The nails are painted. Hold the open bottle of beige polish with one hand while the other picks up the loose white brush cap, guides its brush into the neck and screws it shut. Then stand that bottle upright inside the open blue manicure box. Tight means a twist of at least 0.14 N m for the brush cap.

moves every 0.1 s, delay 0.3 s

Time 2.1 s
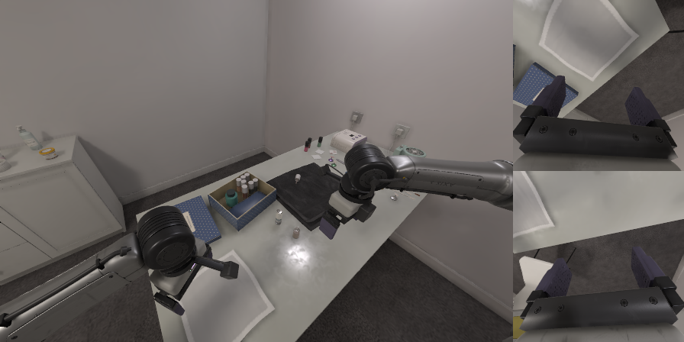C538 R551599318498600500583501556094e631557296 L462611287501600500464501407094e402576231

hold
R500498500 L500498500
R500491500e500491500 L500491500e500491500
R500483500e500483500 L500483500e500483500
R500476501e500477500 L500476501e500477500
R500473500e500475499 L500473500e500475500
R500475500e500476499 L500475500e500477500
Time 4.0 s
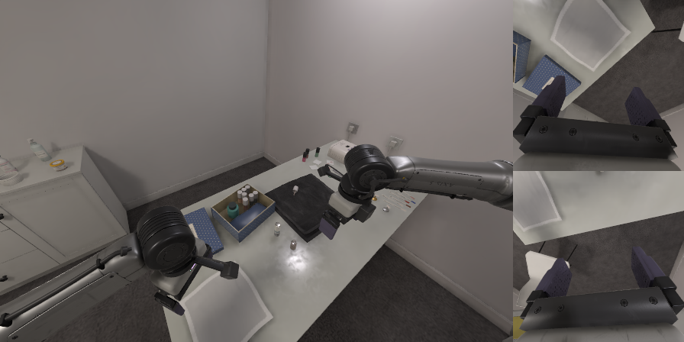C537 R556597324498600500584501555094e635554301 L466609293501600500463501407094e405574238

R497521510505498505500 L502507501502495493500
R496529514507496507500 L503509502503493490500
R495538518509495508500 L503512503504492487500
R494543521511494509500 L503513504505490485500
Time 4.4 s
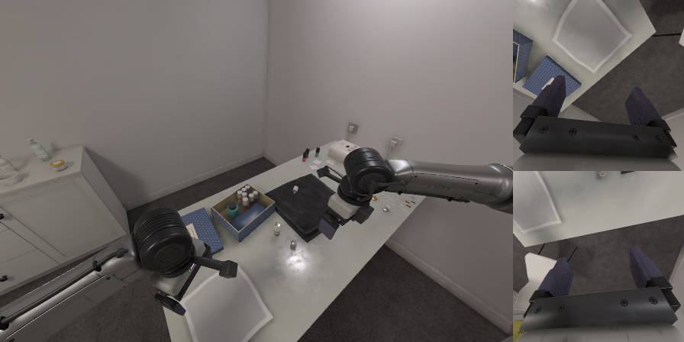C537 R555601326495600504583502556079e636559301 L466610294507600502467504406089e404576237

R494546522512494510500e504572491 L503513504505490485500
R494547522512494511500e503568485 L503513504505490485500
R494546522512495511500e502558481 L504513504505490484500
R495546523512495510500 L504514504505489484500
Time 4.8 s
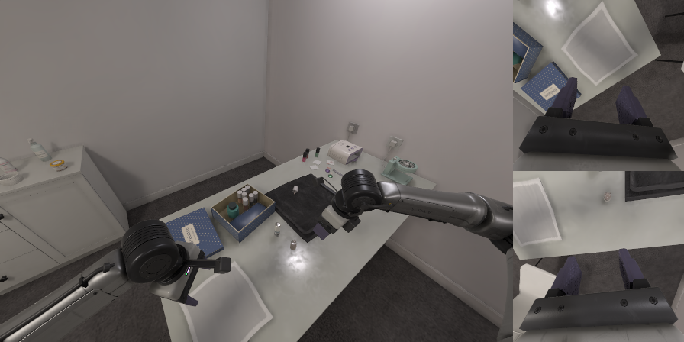C537 R553619334481597517577504564060e638583300 L467616295526596511482516403056e400586232

R495546523512494510500 L503513504505489485500
R494546523512494510500 L503512504505490485500
R494545522512494510500 L502512505505490484500
R494544522512494510500 L502512505505490484500
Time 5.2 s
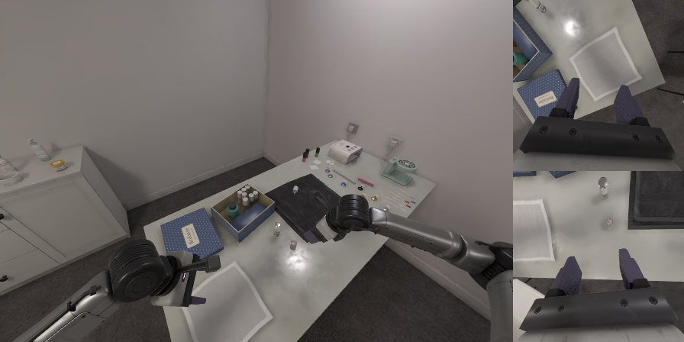C537 R550639344465588531571504570060e639605292 L469621297544587523502525403056e397597225

R495540519511495509500 L502512505505489485500
R496534516509496508500 L503512504505489485500
R498524512506497506500 L503512504506490484500
R499514508504498504500 L502511504506490484500
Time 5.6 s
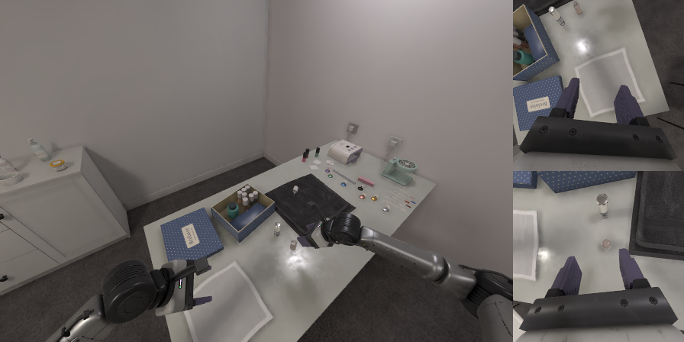C537 R548657352450577540564501577060e636620284 L470626299558573536522529407056e396608217

R500506504 L502512505505489485500
L501512505505489485500e506523482
L501512505505490485500
R500500500 L501511504505490484500
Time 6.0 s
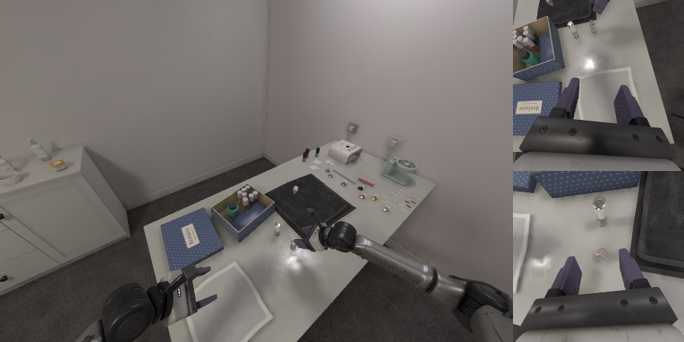C537 R547664356444571544562500579060e634624282 L471631301566556551543528414056e398620209

L501511504505490484500
L501512504505490485500
L500511505505489485500
L500511505505489485500
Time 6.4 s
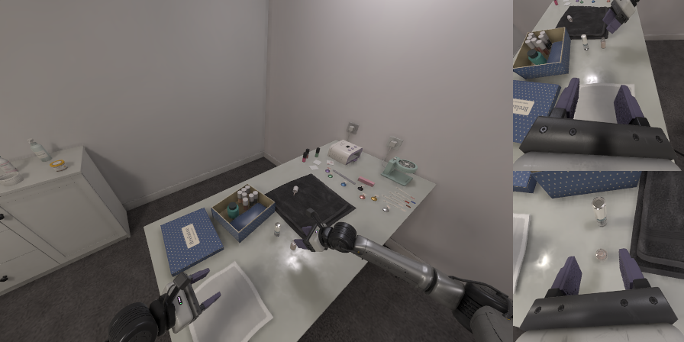C537 R547664356444571544562500579060e634624282 L471636303568536564561522424056e402631201

L500511504505490485500
L500512504505490485500
L500510504505490486500
L500509503504492488500
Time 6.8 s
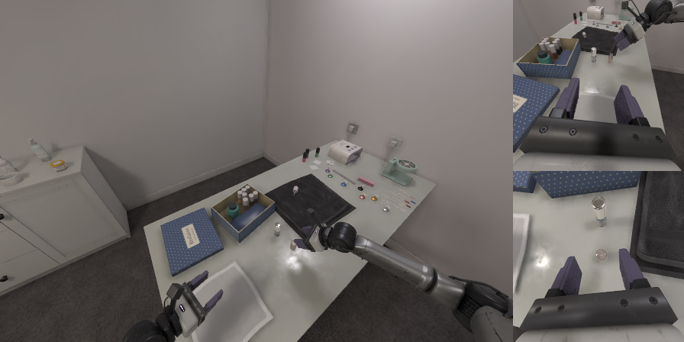C537 R547664356444571544562500579060e634624282 L471641305563517576575512435056e409641195

L499507502503494491500
L499505502502496494500
L499502501e507507497
Le503503499
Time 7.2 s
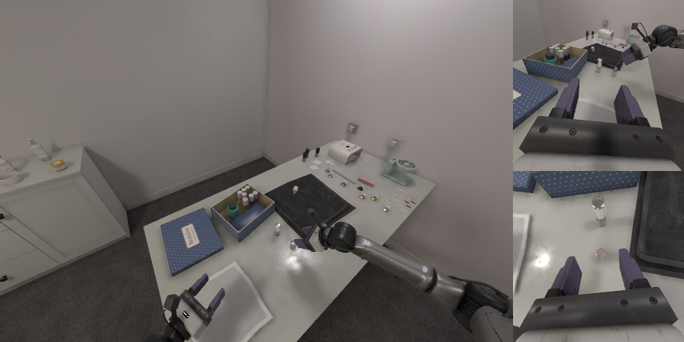C537 R547664356444571544562500579060e634624282 L471645306555502584584502445056e415647191

hold
hold
R498503501500500500497
R497506503500500500496
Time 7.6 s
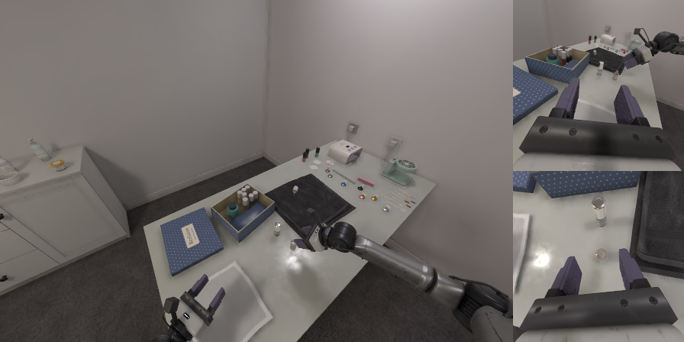C537 R547664356444571544562500579060e634624282 L471645306553500585585500447056e417649191

R494510505
R492513506500500500497 L500500500
R490516507
R490517508500500500497
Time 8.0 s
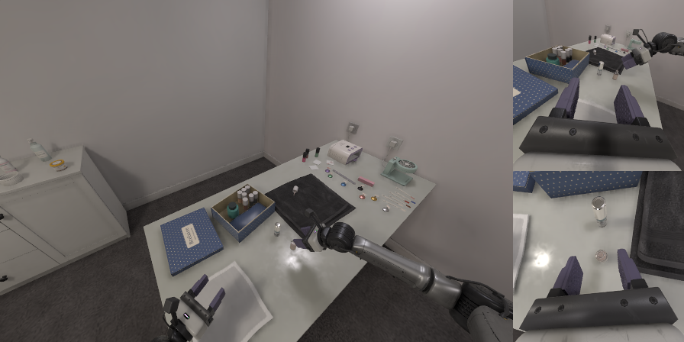C537 R546666357444571544562500579056e632626283 L471645306553500585585500447056e417649191

R491515508
R493511506501500500497
R496507504
R498504502500500500497
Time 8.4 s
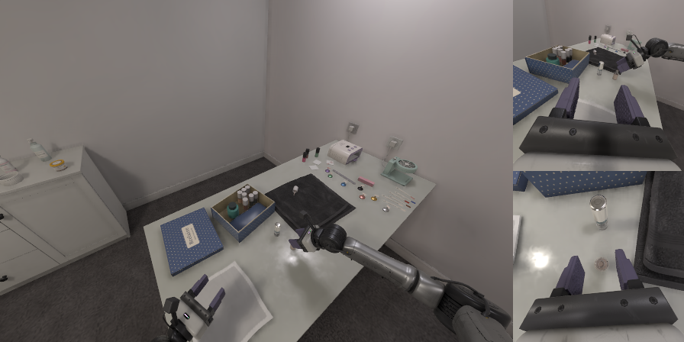C537 R542673360444571543562500579050e627632284 L471645306553500585585500447056e417649191

R499502501
R500501500500500500497
R500500500
R500500500500500500497
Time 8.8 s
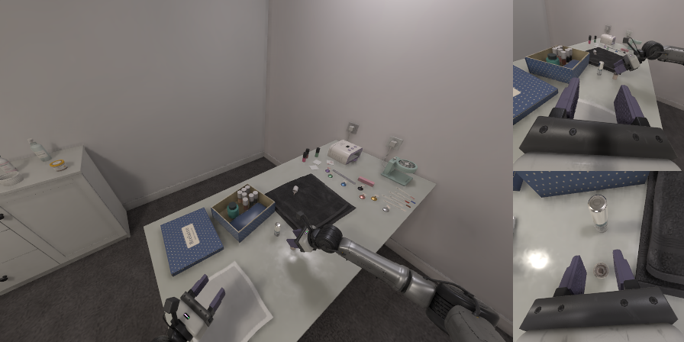C537 R540675362444571544562500579044e625633285 L471645306553500585585500447056e417649191

hold
R500500500500500500497
hold
R500500500500500500497
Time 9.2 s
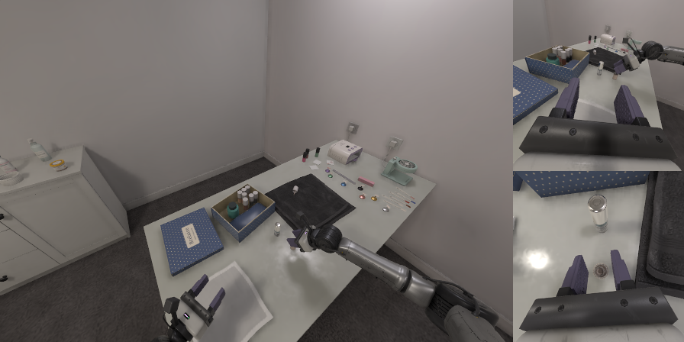C537 R540675362444570544562500579038e625633285 L471645306553500585585500447056e417649191

hold
R500500500500500500497
hold
R500500500500500500497
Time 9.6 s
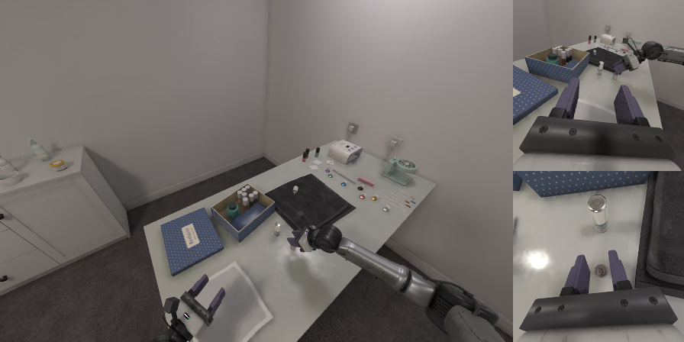C537 R540675362444570544562500579032e625633285 L471645306553500585585500447056e417649191

hold
R500500500500500500497
hold
R500500500500500500497
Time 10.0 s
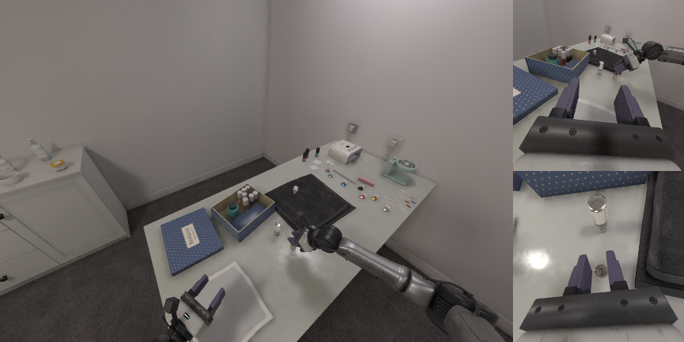C537 R540675362444570544562500579026e625633285 L471645306553500585585500447056e417649191

hold
R500500500500500500497
hold
R500500500500500500497
